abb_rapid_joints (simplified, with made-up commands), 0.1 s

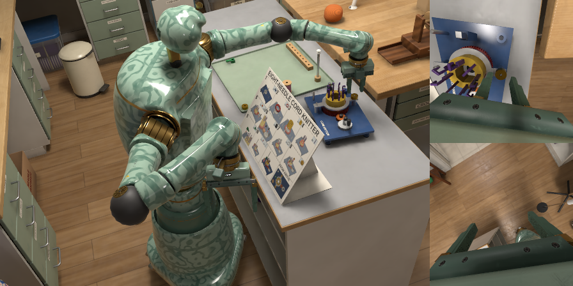R joints 156 77 -125 137 -146 148 -113, 345 -399 283, 10 -41 -91, -96 -26 1, 110. L joints 100 35 -101 45 128 -100 147, 642 377 118, 0 0 -100, 96 28 0, 37. Torso joints 281. Base. Camera 611 -1132 1241, -27 69 -68, 96 25 -12
T_ROB_R: MoveAbsJ [156.4,76.8,-124.6,136.5,-145.9,147.7,-113.0], v10, fine, tool0;
T_ROB_R: g_MoveTo 110.0;
T_ROB_L: MoveAbsJ [100.3,34.8,-100.7,45.0,128.3,-99.7,146.7], v10, fine, tool0;
T_ROB_L: g_MoveTo 36.7;
Set_torso [281.5];
Set_base [0.0,0.0,0.0];

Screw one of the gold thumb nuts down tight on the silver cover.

T_ROB_R: MoveAbsJ [156.4,76.8,-124.6,136.5,-145.8,147.6,-113.0], v10, fine, tool0;
T_ROB_L: MoveAbsJ [99.7,34.6,-100.6,44.8,127.8,-99.0,146.4], v30, fine, tool0;
T_ROB_L: g_MoveTo 33.7;
Set_base [0.1,-0.2,0.0];
